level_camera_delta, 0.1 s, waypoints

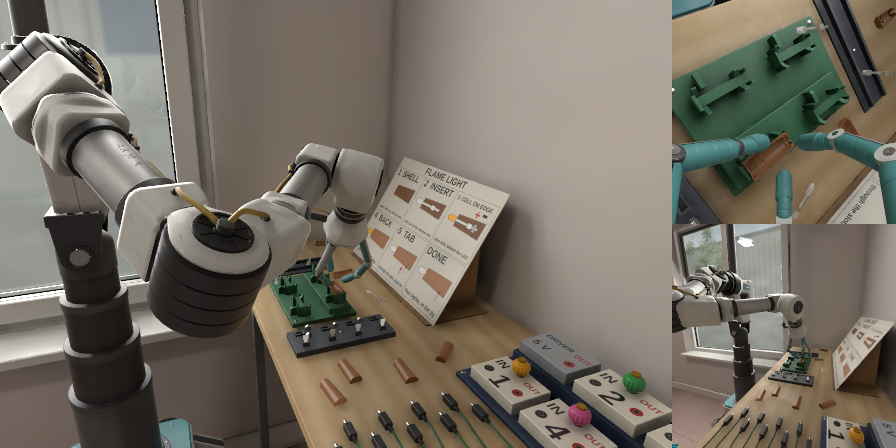R -2 416 865, -14 86 50, 65 -30 70, 30, tips 0 -22 199, 18 10 199, -19 11 199. Base. Camera 492, 0 33 95, 100 0 0

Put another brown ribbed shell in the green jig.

R460490570500500500506t500497500i503502500m497501500 B500500500
